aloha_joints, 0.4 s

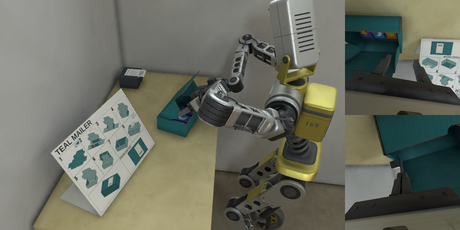R joints 94 32 -110 132 -165 94 112, 472 -89 131, 92 -1 -40, 3 100 5, 2. L joints 133 44 -125 138 -117 64 88, 428 147 174, 68 -5 -73, 17 98 9, 60. Torso joints 381. Base. Camera 23 1106 960, 35 -71 -62, -90 -44 0
[2.324, 0.774, -2.182, 2.400, -2.049, 1.121, 1.540, 0.55, 1.632, 0.557, -1.920, 2.296, -2.872, 1.634, 1.954, 0.02, 0.381, 0.000, 0.000, 0.000]

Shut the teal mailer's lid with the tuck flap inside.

[2.425, 0.806, -2.109, 2.145, -1.553, 1.063, 0.635, 0.55, 1.633, 0.562, -1.914, 2.295, -2.855, 1.624, 1.952, 0.03, 0.381, 0.000, 0.000, 0.000]
